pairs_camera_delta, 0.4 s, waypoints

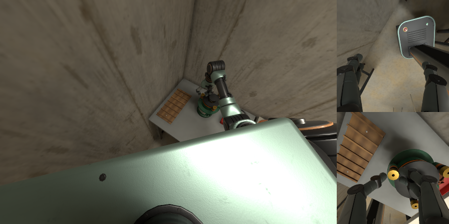R 249 -130 802, 0 44 90, 100 -5 2, 26, tips 0 -22 145, 12 21 146, -12 21 146. L -272 451 686, 0 44 90, 100 4 -2, 126, tips 0 75 146, 12 -74 147, -12 -74 147. Base. Camera 867, 0 -44 -90

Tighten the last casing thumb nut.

R: position x=+1 y=+2 z=-1 rotation rx=-0.1 ry=-23.5 rz=-48.7 grip=+3 thumb thumb_x=+0 thumb_y=-2 thumb_z=+1 index index_x=+0 index_y=+1 index_z=+1 middle middle_x=+0 middle_y=+2 middle_z=+1 | L: position x=+0 y=+0 z=+0 thumb thumb_x=+0 thumb_y=+0 thumb_z=+0 index index_x=+0 index_y=+0 index_z=+0 middle middle_x=+0 middle_y=+0 middle_z=+0 | base forward=+0 left=+0 turn_left=+0.0
